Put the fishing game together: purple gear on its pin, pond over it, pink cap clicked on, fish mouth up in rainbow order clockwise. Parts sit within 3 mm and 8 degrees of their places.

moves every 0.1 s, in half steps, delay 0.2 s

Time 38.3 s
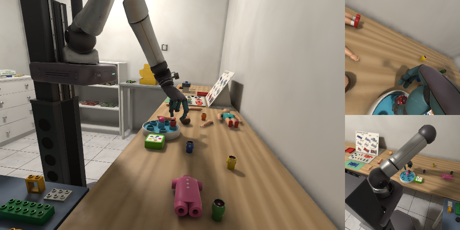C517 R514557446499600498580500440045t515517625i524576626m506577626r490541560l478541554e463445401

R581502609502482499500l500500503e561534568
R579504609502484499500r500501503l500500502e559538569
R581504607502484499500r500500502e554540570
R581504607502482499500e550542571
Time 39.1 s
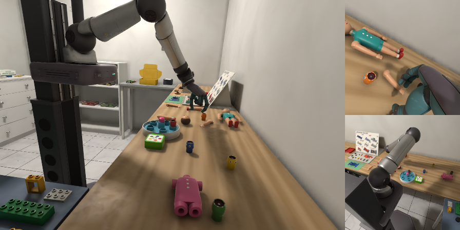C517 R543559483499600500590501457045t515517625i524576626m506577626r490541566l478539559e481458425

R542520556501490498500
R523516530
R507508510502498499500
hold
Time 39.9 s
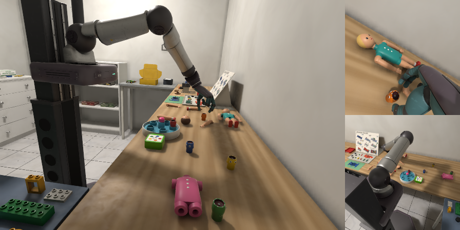C517 R550562492500600500593500463045t515517625i524576626m506577626r490540566l478539559e486464434

hold
R497498497
hold
hold
R499496498
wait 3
R498516499t500506500i500495500m500494500
R498534499
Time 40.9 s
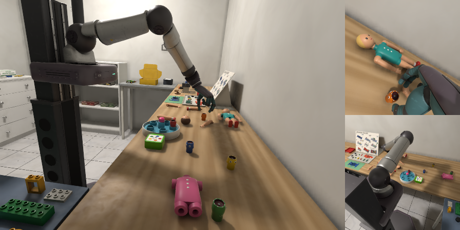C517 R550562492500600500593500463045t515517625i524576626m506577626r490540566l478539559e485464434

R498546499t500505500i500494500m500494500
R499542498t500505500i500494500m500494500
R499528498t500505500i500494500m500494500
Rt500505500i500494500m500494500
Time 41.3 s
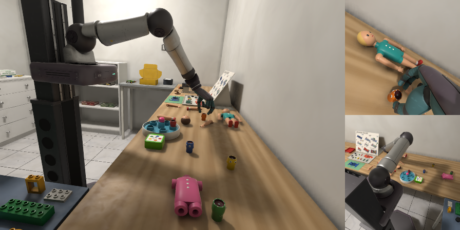C517 R550567492500600500593500463032t515522625i524570626m506570626r490540566l478539559e487468435

Rt500505500i500494500m500494500
Rt500501500i500499500
Rt500506498i499498499m500498498r500500499
Rt501511497i499496498m500497497r500500497l501500498
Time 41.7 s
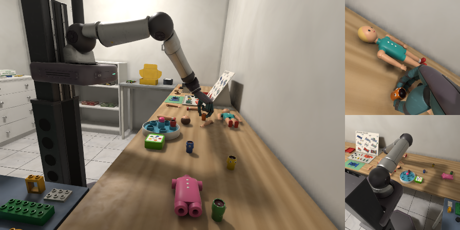C517 R550570492500600500593500463023t515526625i524564626m506563627r490540566l478539559e487469435

Rt501514496i499494498m500495497
R498494499t501512497r500500497l501500497
R497476497r500500497
R492454491r500500497l500500498
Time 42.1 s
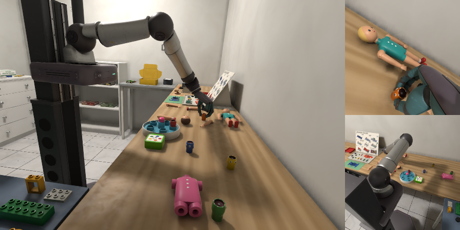C517 R550570492500600500593500463021t515528624i524564625m506564625r490540564l479539557e487469435

R479432473r500500497l500500498e482450463
R460424451e471440442
R440432426r500501497l500501498e460434424
R426448410e450434414
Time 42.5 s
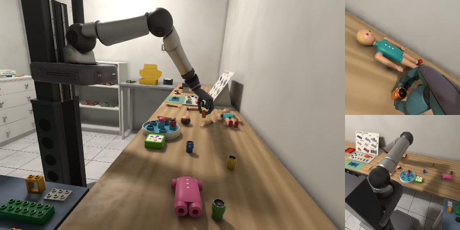C517 R547561488500600500593500463021t515528624i524564625m506564625r491540560l479540554e484462430

R417466399l500501498e444440413
R414476394r499501498l500501498e438446413
R413482393e433450416
R413484393e426452418
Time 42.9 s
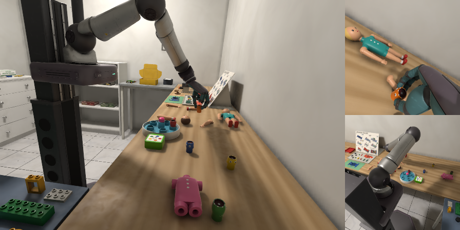C517 R537554475500600500593500462021t515528624i524564625m506564625r491541558l479541552e475451416

R413484393r500502499e421454423
R413484391e413454427
R413484393e407454433
R414486394e400456437
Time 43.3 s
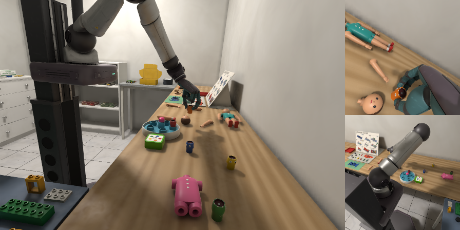C517 R520551454500600500593500463021t515528624i524564625m506564625r490543556l478541551e462443402

R414486394e394458442
R414490394e390462447
R417502399e396476449
R423518407e408496452
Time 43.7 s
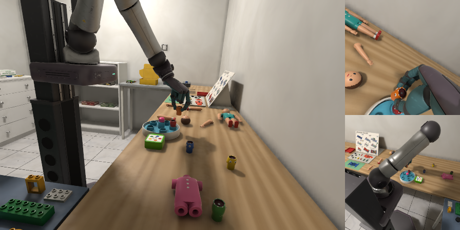C517 R506549436500600501593500463021t515528624i524564625m506564625r490543556l478541551e444435391

R444534434e442522456
R466542461e475538464
R484534485e499534477
Re503520488
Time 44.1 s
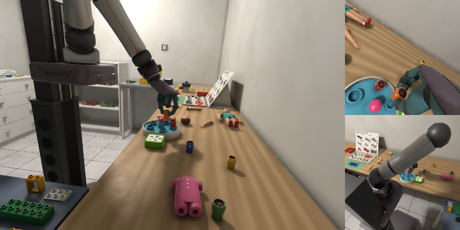C517 R496553423500600501593500463021t515528624i524564625m506564625r490543556l478541551e432437384

R498504499498500499500
hold
hold
hold
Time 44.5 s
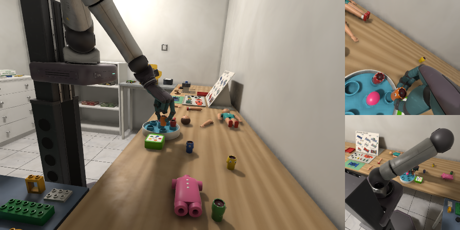C517 R495556423500600500593500463021t515528624i524564625m506564625r490543556l478541551e432439382

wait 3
R499500502
hold
hold
R498498501
hold
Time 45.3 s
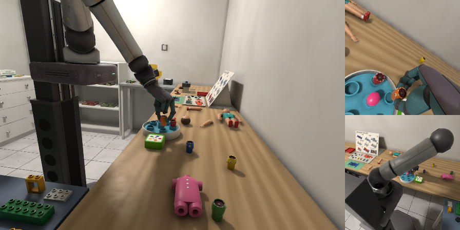C517 R495556423500600500593500463021t515528624i524564625m506564625r490543556l478541551e433440382

hold
R497512503
R496524505
R496536507
R497538503
R498534501
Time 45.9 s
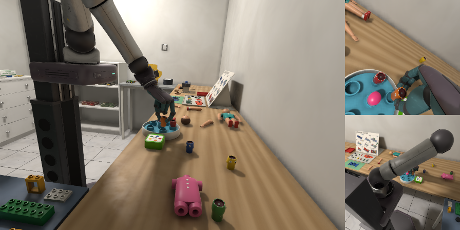C517 R495558424500600500593500463021t515528624i524564625m506564625r490543556l478541551e435443381

R498526501e508534488
hold
R498506501
hold
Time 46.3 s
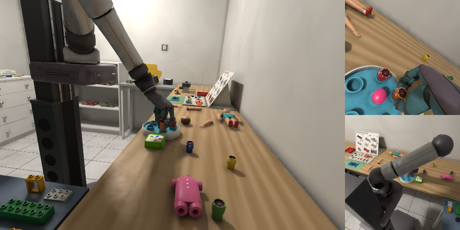C517 R495564424500600500593500463021t515528624i524564625m506564625r490543556l478541551e436449379

hold
hold
Rt501509498i499495499m500496499
R498494501t500503500i500498500m500499500
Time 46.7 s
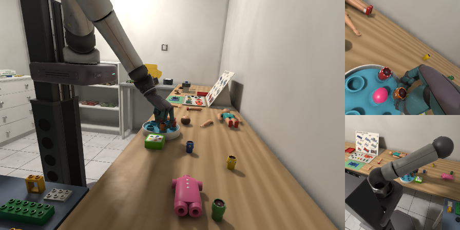C517 R495564424500600500593500463021t515528624i524564625m506564625r490543556l478541551e436449379

R498478501t500499500i500501500m500501500
R501458498t500497500i500503500m500503500
R512434487t500495500i500505500m500505500e473426528
R529424471500502500500t500490500i500511500m500512500r500498504l500500503e468414537
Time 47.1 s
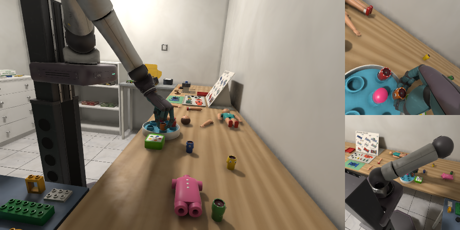C517 R495563424500600500593500463024t515526625i524565626m506565626r490543556l478541551e435446380

R556442450500504500500t500493500m500509500l500499503e480436532
R579474429500504500500r500498507l501498506e502470521
R593502417500504500500i500501500e520502510
R597514412500506500500r500500504l500500503e532516505
